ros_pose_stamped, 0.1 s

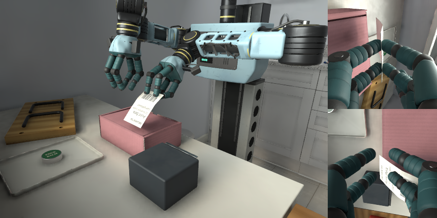R 577 -7 201, 17 0 -98, -98 -1 -17, 16, tips 19 -16 131, 19 16 131, -19 16 131, -19 -16 131. L 521 60 178, 82 1 -58, 58 1 82, 0, tips 19 5 129, 19 -7 130, -19 -6 130, -19 6 130. Base. Camera 936 524 348, -66 -67 -33, -71 70 0
right_pose: {position: {x: 0.5773, y: -0.0067, z: 0.2014}, orientation: {x: -0.709, y: 0.700, z: -0.062, w: 0.061}}
right_gripper: {position: 0.0157}
right_thumb: {thumb_x: 0.0186, thumb_y: -0.0160, thumb_z: 0.1311}
right_index: {index_x: 0.0186, index_y: 0.0159, index_z: 0.1309}
right_middle: {middle_x: -0.0186, middle_y: 0.0158, middle_z: 0.1307}
right_ring: {ring_x: -0.0186, ring_y: -0.0160, ring_z: 0.1308}
left_pose: {position: {x: 0.5209, y: 0.0596, z: 0.1779}, orientation: {x: 0.624, y: 0.631, z: 0.328, w: 0.324}}
left_gripper: {position: 0.0000}
left_thumb: {thumb_x: 0.0189, thumb_y: 0.0050, thumb_z: 0.1295}
left_index: {index_x: 0.0186, index_y: -0.0067, index_z: 0.1298}
left_middle: {middle_x: -0.0186, middle_y: -0.0058, middle_z: 0.1303}
left_ring: {ring_x: -0.0186, ring_y: 0.0057, ring_z: 0.1300}
base: {forward: 0.0000, left: 0.0000, turn_left: 0.000}

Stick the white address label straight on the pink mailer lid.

right_pose: {position: {x: 0.5773, y: -0.0071, z: 0.2015}, orientation: {x: -0.709, y: 0.700, z: -0.062, w: 0.061}}
right_gripper: {position: 0.0158}
right_index: {index_x: 0.0186, index_y: 0.0160, index_z: 0.1309}
right_middle: {middle_x: -0.0186, middle_y: 0.0159, middle_z: 0.1307}
right_ring: {ring_x: -0.0186, ring_y: -0.0164, ring_z: 0.1310}
left_pose: {position: {x: 0.5095, y: 0.0046, z: 0.1738}, orientation: {x: 0.625, y: 0.630, z: 0.326, w: 0.326}}
left_thumb: {thumb_x: 0.0189, thumb_y: -0.0033, thumb_z: 0.1255}
left_index: {index_x: 0.0186, index_y: 0.0071, index_z: 0.1230}
left_middle: {middle_x: -0.0186, middle_y: 0.0086, middle_z: 0.1225}
left_ring: {ring_x: -0.0186, ring_y: -0.0071, ring_z: 0.1232}
base: {forward: 0.0000, left: 0.0001, turn_left: -0.001}
